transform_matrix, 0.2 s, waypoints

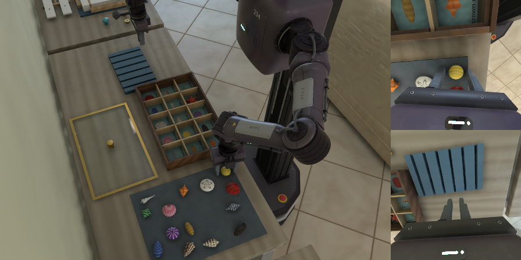R 410 -423 132, 0 0 -100, 0 -100 0, 16. L 307 245 18, 0 0 -100, -99 17 0, 52. Base. Camera 687 898 1198, -23 -57 -79, -93 37 0
right matrix: 1.000 -0.001 0.002 0.410 -0.001 -1.000 0.002 -0.423 0.002 -0.002 -1.000 0.132; gripper: 0.016
left matrix: -0.172 -0.985 0.000 0.307 -0.985 0.172 0.002 0.245 -0.002 0.001 -1.000 0.018; gripper: 0.052
base: 0.000 0.000 0.000

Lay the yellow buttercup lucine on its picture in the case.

right matrix: 1.000 -0.001 0.001 0.410 -0.001 -1.000 0.002 -0.423 0.001 -0.002 -1.000 0.132
left matrix: -0.172 -0.985 0.001 0.307 -0.985 0.172 0.002 0.245 -0.002 0.000 -1.000 0.018; gripper: 0.032
